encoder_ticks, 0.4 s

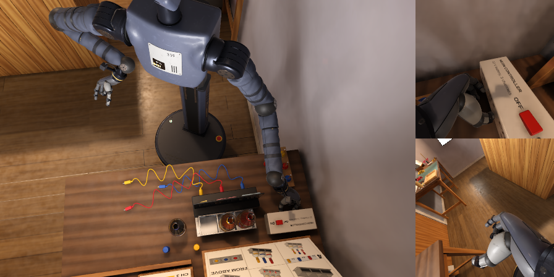R joints -15 67 -73 139 -37 -102 -145, 219 -333 164, 82 3 -57, -20 -92 -35, 53, tips 15 0 124, 15 93 125, 6 43 74, -10 40 66, -22 39 59. L joints -12 30 21 76 -5 -54 122, 363 659 28, 56 13 -82, 46 -87 17, 34, tips 13 -13 124, 14 -80 125, 6 -44 74, -10 -40 66, -21 -39 60. Torso joints 923. Base. Camera 639 340 1350, -33 -11 -94, -36 93 2
1874,2811,1222,3625,1630,886,399,53,15,0,124,15,93,125,6,43,74,-10,40,66,-22,39,59,1912,2386,2291,2911,1996,1429,3440,34,13,-13,124,14,-80,125,6,-44,74,-10,-40,66,-21,-39,60,923,0,0,2048

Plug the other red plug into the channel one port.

1878,2807,1225,3626,1634,883,392,53,15,0,124,15,93,125,6,43,74,-10,40,66,-21,39,59,1968,2400,2274,2849,1994,1448,3427,34,16,-13,125,15,-80,125,6,-44,74,-10,-40,66,-21,-39,60,923,0,0,2048
